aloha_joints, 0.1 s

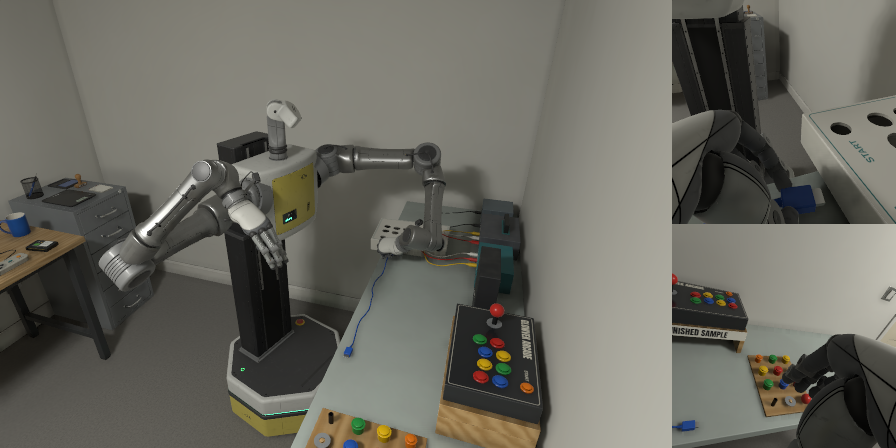R joints 4 84 49 131 -92 101 -121, 381 -381 333, 18 18 -97, 94 -33 12, 104, tips 9 -10 133, 25 112 135, 7 113 135, -11 113 131. L joints 88 47 -114 96 -55 88 80, 403 227 26, -15 52 -84, 96 29 1, 4, tips 17 -35 122, 22 -65 123, 7 -47 69, -11 -45 61. Torso joints 641. Base. Camera 1080 -1024 904, -53 71 -47, 80 60 -1
[1.540, 0.818, -1.988, 1.683, -0.965, 1.540, 1.394, 0.04, 0.017, -0.035, 0.122, 0.022, -0.065, 0.123, 0.007, -0.047, 0.069, -0.011, -0.045, 0.061, 0.065, 1.462, 0.854, 2.293, -1.609, 1.759, -2.113, 1.00, 0.009, -0.010, 0.133, 0.025, 0.112, 0.135, 0.007, 0.113, 0.135, -0.011, 0.113, 0.131, 0.641, 0.000, 0.000, 0.000]

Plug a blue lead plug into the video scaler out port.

[1.576, 0.787, -1.981, 1.644, -0.993, 1.621, 1.299, 0.00, 0.019, -0.046, 0.118, 0.021, -0.054, 0.117, 0.007, -0.048, 0.067, -0.011, -0.046, 0.060, 0.065, 1.462, 0.853, 2.293, -1.610, 1.758, -2.114, 1.00, 0.009, -0.010, 0.133, 0.025, 0.112, 0.135, 0.007, 0.113, 0.135, -0.011, 0.113, 0.131, 0.641, 0.000, 0.000, 0.000]
